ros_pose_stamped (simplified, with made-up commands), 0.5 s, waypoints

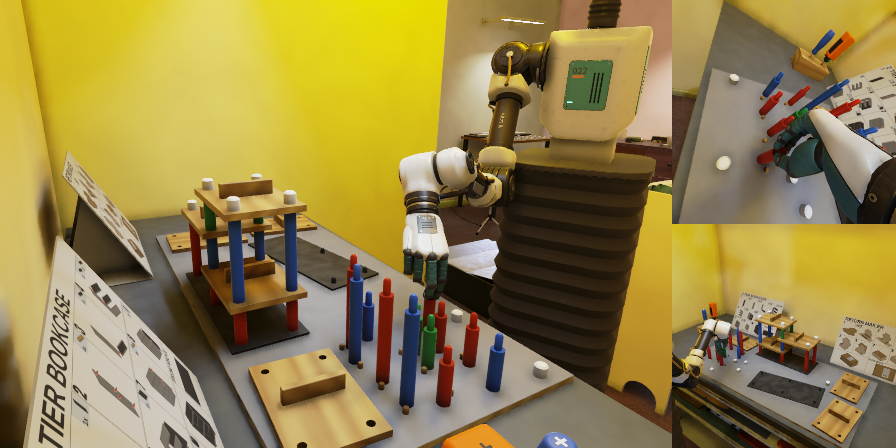R 565 -141 95, 0 0 -100, 83 55 0, 3, tips 16 37 124, 24 54 125, 6 55 125, -10 40 64, -21 39 57. Base. Camera 1281 143 450, -79 -54 -30, -57 82 1
pose: {position: {x: 0.5653, y: -0.1411, z: 0.0947}, orientation: {x: -0.473, y: -0.881, z: -0.001, w: 0.001}}
gripper: {position: 0.0026}
thumb: {thumb_x: 0.0158, thumb_y: 0.0367, thumb_z: 0.1241}
index: {index_x: 0.0235, index_y: 0.0539, index_z: 0.1255}
middle: {middle_x: 0.0063, middle_y: 0.0548, middle_z: 0.1252}
ring: {ring_x: -0.0098, ring_y: 0.0400, ring_z: 0.0636}
little: {little_x: -0.0211, little_y: 0.0389, little_z: 0.0573}
base: {forward: 0.0000, left: 0.0000, turn_left: 0.000}

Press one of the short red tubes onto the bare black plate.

pose: {position: {x: 0.5649, y: -0.1431, z: 0.1173}, orientation: {x: -0.476, y: -0.880, z: -0.002, w: 0.000}}
gripper: {position: 0.0008}
thumb: {thumb_x: 0.0168, thumb_y: 0.0497, thumb_z: 0.1201}
index: {index_x: 0.0225, index_y: 0.0459, index_z: 0.1225}
middle: {middle_x: 0.0058, middle_y: 0.0467, middle_z: 0.1213}
ring: {ring_x: -0.0096, ring_y: 0.0400, ring_z: 0.0579}
little: {little_x: -0.0206, little_y: 0.0398, little_z: 0.0527}
base: {forward: -0.0001, left: 0.0001, turn_left: 0.001}
